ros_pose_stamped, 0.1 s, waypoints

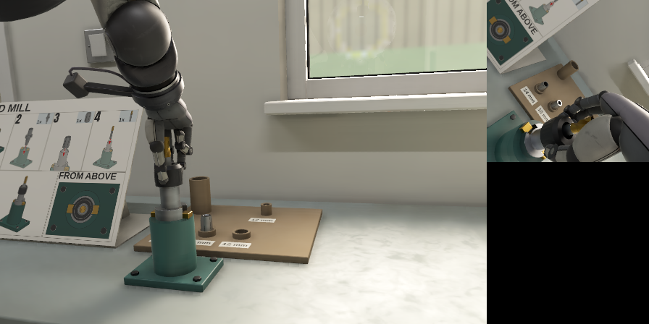R 422 -118 946, 0 0 -100, 100 -1 0, 31, tips 13 17 105, 21 61 105, 5 61 105, -9 36 47. Base. Camera -113 -314 1051, 97 16 -17, 16 -99 -4
pose: {position: {x: 0.4221, y: -0.1185, z: 0.9460}, orientation: {x: -0.710, y: -0.704, z: -0.001, w: 0.002}}
gripper: {position: 0.0315}
thumb: {thumb_x: 0.0127, thumb_y: 0.0168, thumb_z: 0.1046}
index: {index_x: 0.0205, index_y: 0.0611, index_z: 0.1055}
middle: {middle_x: 0.0047, middle_y: 0.0607, middle_z: 0.1054}
ring: {ring_x: -0.0091, ring_y: 0.0363, ring_z: 0.0467}
base: {forward: 0.0000, left: 0.0000, turn_left: 0.000}

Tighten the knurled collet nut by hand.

pose: {position: {x: 0.4210, y: -0.1160, z: 0.9475}, orientation: {x: -0.699, y: -0.715, z: -0.001, w: 0.002}}
gripper: {position: 0.0363}
thumb: {thumb_x: 0.0129, thumb_y: 0.0139, thumb_z: 0.1046}
index: {index_x: 0.0206, index_y: 0.0641, index_z: 0.1055}
middle: {middle_x: 0.0046, middle_y: 0.0635, middle_z: 0.1056}
ring: {ring_x: -0.0091, ring_y: 0.0363, ring_z: 0.0466}
